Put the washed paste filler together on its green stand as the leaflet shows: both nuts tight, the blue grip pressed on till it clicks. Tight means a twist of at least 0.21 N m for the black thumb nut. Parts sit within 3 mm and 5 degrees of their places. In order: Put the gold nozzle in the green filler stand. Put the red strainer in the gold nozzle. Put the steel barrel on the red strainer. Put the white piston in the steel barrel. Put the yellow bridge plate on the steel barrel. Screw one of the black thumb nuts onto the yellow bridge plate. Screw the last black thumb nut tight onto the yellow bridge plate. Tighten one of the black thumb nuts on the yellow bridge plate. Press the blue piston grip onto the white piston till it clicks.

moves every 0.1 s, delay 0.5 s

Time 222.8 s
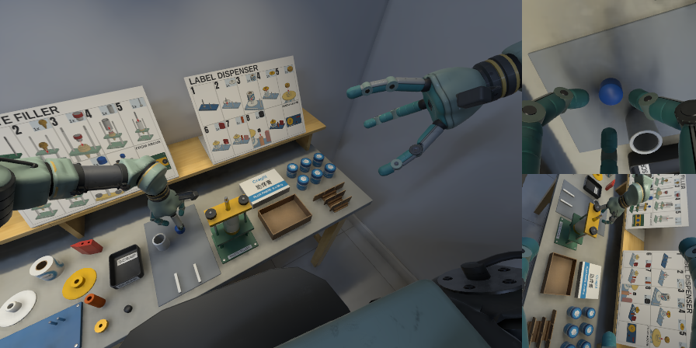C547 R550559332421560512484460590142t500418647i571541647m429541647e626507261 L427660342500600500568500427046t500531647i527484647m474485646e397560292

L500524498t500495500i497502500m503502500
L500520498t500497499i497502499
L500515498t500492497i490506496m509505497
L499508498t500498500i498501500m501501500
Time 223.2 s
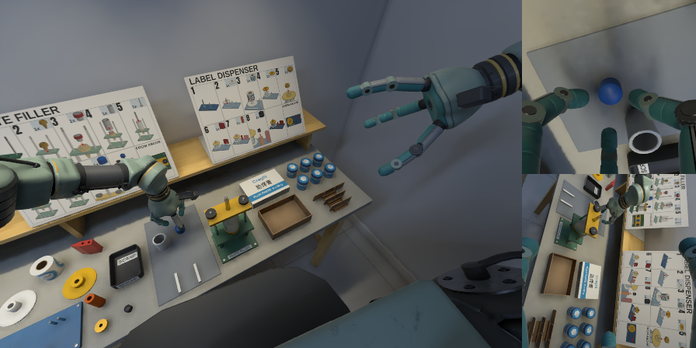C547 R550559332421560512484460590142t500418647i571541647m429541647e626507262 L427660343500600500568500427046t500531647i527484647m474485646e397560293

Lt500493499i493504498m507504498
Lt500502502i503499502m498498502
L500499499t500498499i496502499m504502499
Lt500493497i490506496m510506496
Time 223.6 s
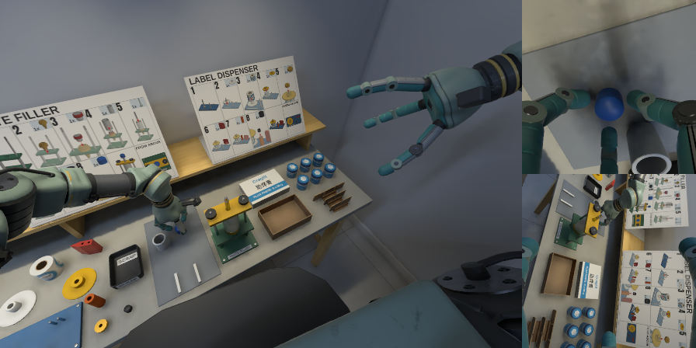C547 R550559332421560512484460590142t500418647i571541647m429541647e626507262 L427669342500600500568500427041t500528647i525485646m475486646e399567293

Lt500485494i482510491m518511491
Lt500487495i484509492
L500498498m515509492
L500494498
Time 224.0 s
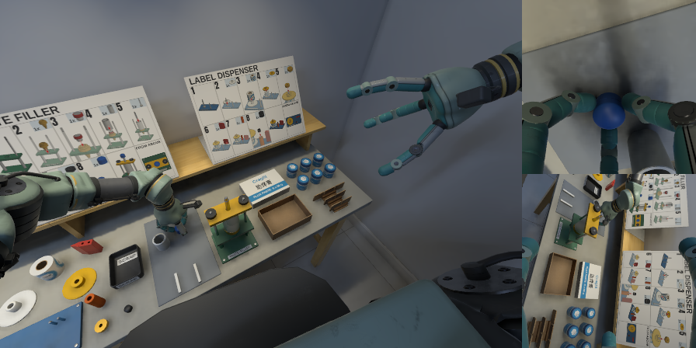C547 R550559332421560512484460590142t500418647i571541647m429541647e626507262 L427671342500600500568500427030t500523646i520488645m480489645e399569293

L499490499
L499484499
L499481499
L500484498
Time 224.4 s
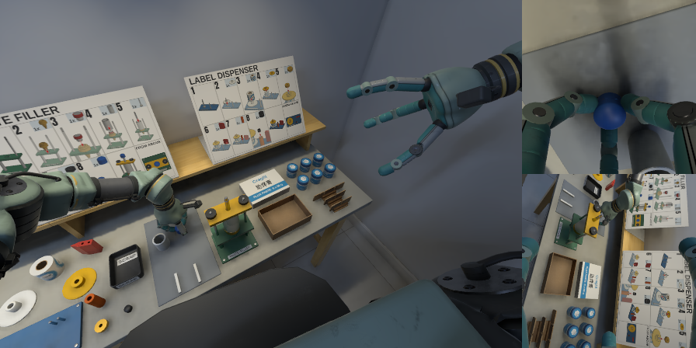C547 R550559332421560512484460590142t500418647i571541647m429541647e626507262 L427671342500600500568500427026t500522645i518490645m482490645e400569293

hold
hold
hold
hold
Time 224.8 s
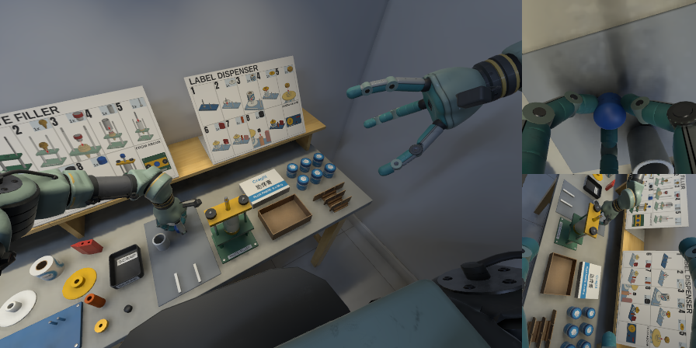C547 R550559332421560512484460590142t500418647i571541647m429541647e626507262 L427669342500600500568500427026t500522645i518490645m482490645e399567293

L502486498
L506472497500501500500
L512455496500503500500
L518446494500505500500
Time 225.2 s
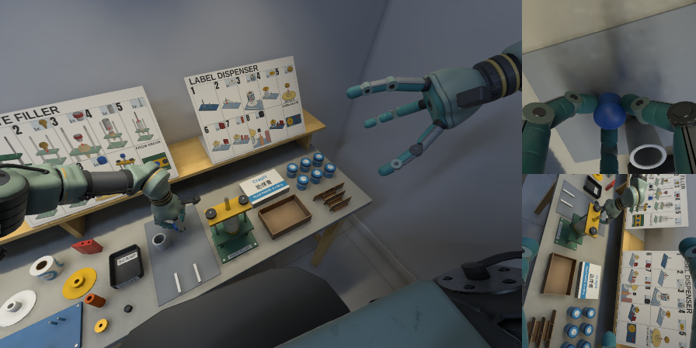C547 R550559332421560512484460590142t500418647i571541647m429541647e626507262 L427665342500600500568500427026t500522645i518490645m482490645e398564293

L523441492500506500500
L527440491500507500500
L531440491500507500500
L534441491500507500500
L536443490499507500500
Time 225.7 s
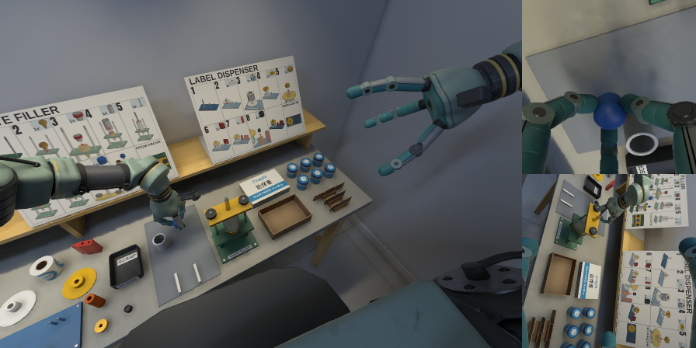C547 R550559332421560512484460590142t500418647i571541647m429541647e626507261 L429658342500600500567500426026t500522645i518490645m482490645e397558293

L539445489499508500500
L542448489499508499500
L545450489500508499500
L548455489500507500500
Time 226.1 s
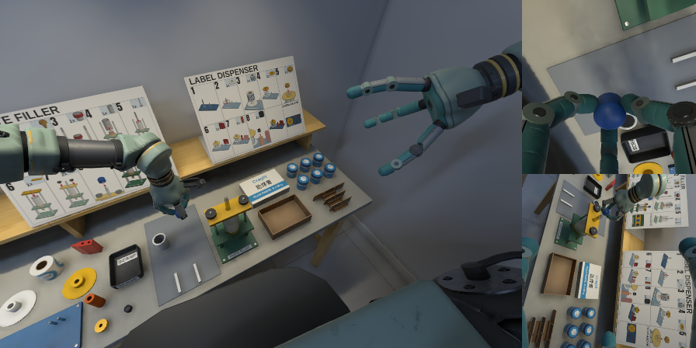C547 R550559332421560512484460590142t500418647i571541647m429541647e626507262 L438637339500600501561501421026t500522645i518490645m482490645e398543293

L550460489500506500500
L550471490500504500500
L544483491i486509493m515508493
L529499494
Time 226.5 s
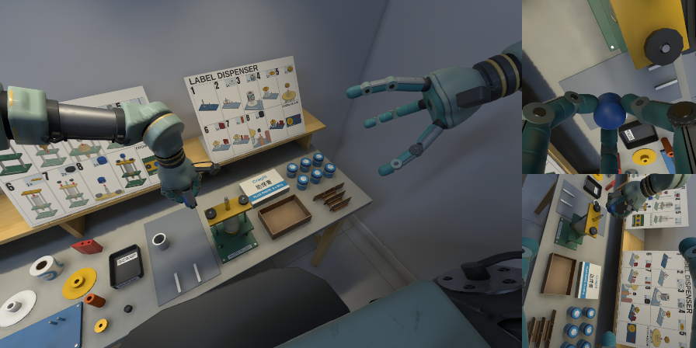C547 R550559332421560512484460590142t500418647i571541647m429541647e626507262 L451618336500600500554500416026t500522645i518490645m482490645e404530293

L514511496
L503512498
hold
hold
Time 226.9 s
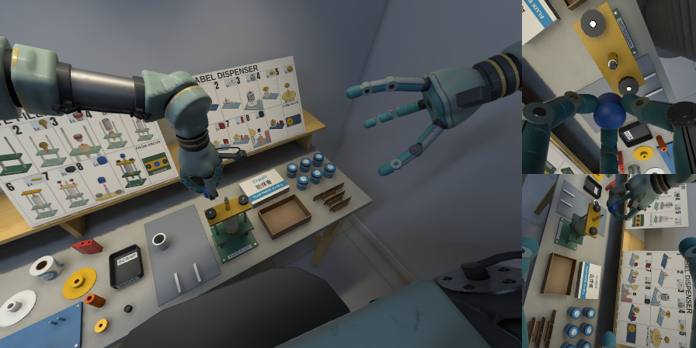C547 R550559332421560512484460590142t500418647i571541647m429541647e626507262 L468605333500600500547500412026t500522645i518490645m482490645e414521295

hold
L500499498
hold
hold
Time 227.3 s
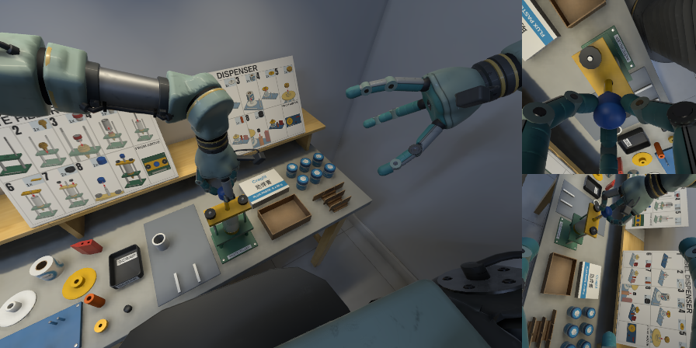C547 R550559332421560512484460590142t500418647i571541647m429541647e625507262 L476606332500600500547500412026t500522645i518490645m483490645e419522297

L499500499t500481491i477513486m522514486
L500501500t500478489i474515483m525516483
L500503500t500478488m526516482
L501504499
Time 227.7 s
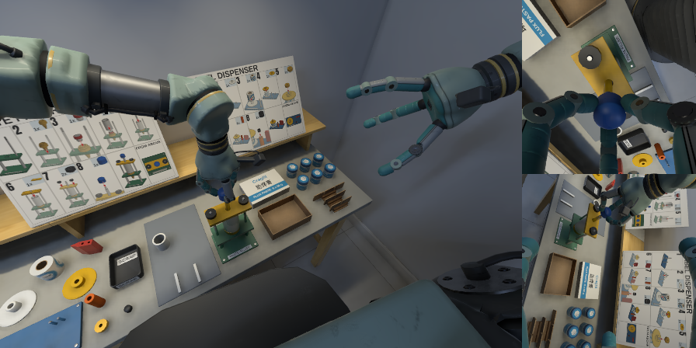C547 R550559331421560512484460590142t500418647i571541647m429541647e626507262 L476607332500600500547500412026t500522645i518490645m483490645e419522297

L500505499
L500506499
L499506499
L499506498
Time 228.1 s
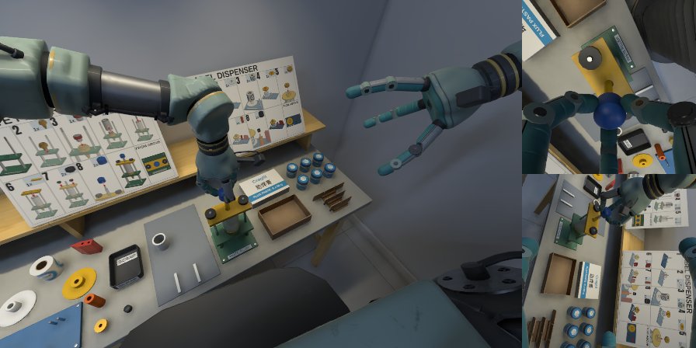C547 R550559332421560512484460590142t500418647i571541647m429541647e626507262 L476607332500600500547500412025t500521645i518490645m483490645e419523298

L499506498
L500506498
L500504498
hold
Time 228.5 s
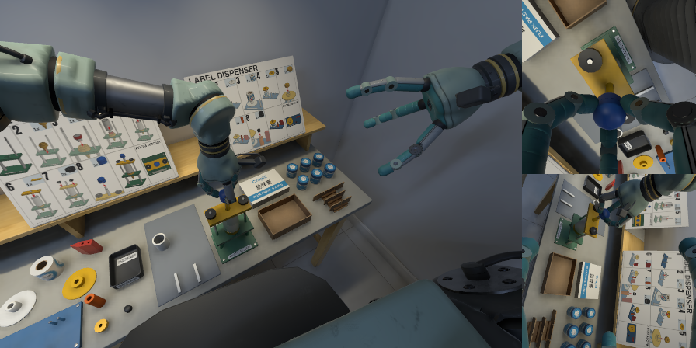C547 R550559332421560512484460590142t500418647i571541647m429541647e626507262 L476609332500600500547500412025t500521645i517490645m483490645e420524298

hold
L500503499
hold
L499499499
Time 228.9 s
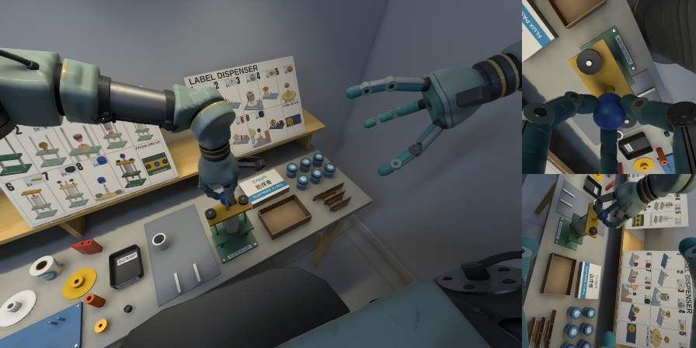C547 R550559332421560512484460590142t500418647i571541647m429541647e626507262 L476611332500600500547500412025t500521645i517490645m483490645e420525299

hold
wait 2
L500499498
hold
Lt500483492i479514487m521513487
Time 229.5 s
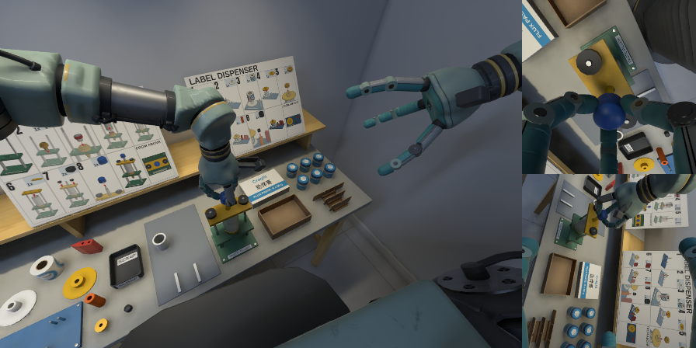C547 R550559332421560512484460590142t500418647i571541647m429541647e626507262 L476611333500600500547500412025t500521645i517490645m483490645e420526299

Lt500493497i491506496m509505496
Lt500501500i501500500m499500500
Lt500502500i502499500m499499500
Lt500503500i502498500m498499500
Lt500503500i503498500m497498500
Lt500503500
Lt500501500
Lt500502501i503499501m497498501
